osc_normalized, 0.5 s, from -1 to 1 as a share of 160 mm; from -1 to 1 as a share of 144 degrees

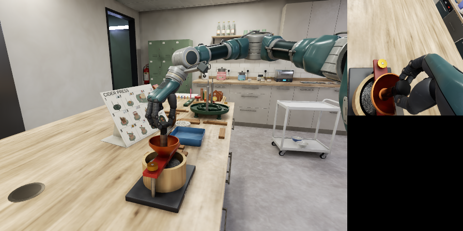R 532 -115 223, -2 -1 -100, 57 82 -2, 29, tips 15 24 124, 24 67 125, 5 68 125, -10 43 56, -22 42 51. Base. Camera 311 425 415, 32 -91 -27, -94 -33 -1

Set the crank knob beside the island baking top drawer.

[0.006, -0.010, 0.010, 0.007, 0.000, 0.378, 0.70, 0.003, -0.016, 0.012, 0.000, 0.000, 0.000, 0.000, 0.000, 0.000, 0.000, 0.000, 0.000, 0.000, 0.000, 0.000, 0.000, 0.000, 0.000]
